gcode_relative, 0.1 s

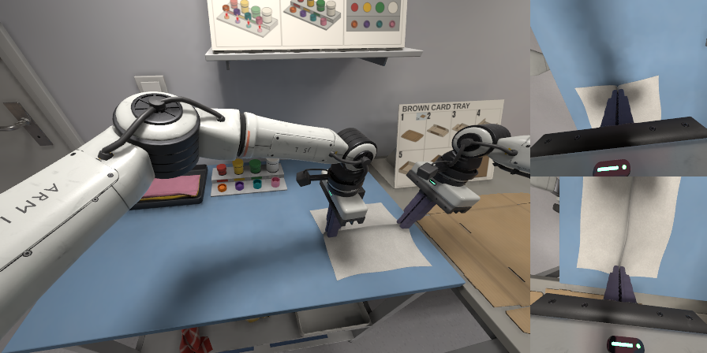R 528 -330 37, -1 9 -100, 97 26 1, 2. L 472 -123 38, 3 -8 -100, 97 26 1, 2. Base. Head 8 40. Camera 154 12 475, 76 11 -64, 14 -99 0

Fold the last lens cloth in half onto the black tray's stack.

T1 G91 G1 X-0.4 Y0.0 Z10.7 A0.0 B-0.3 C0.0 S5.0
T2 G91 G1 X-0.2 Y0.4 Z10.6 A0.0 B-0.3 C0.0 S4.7
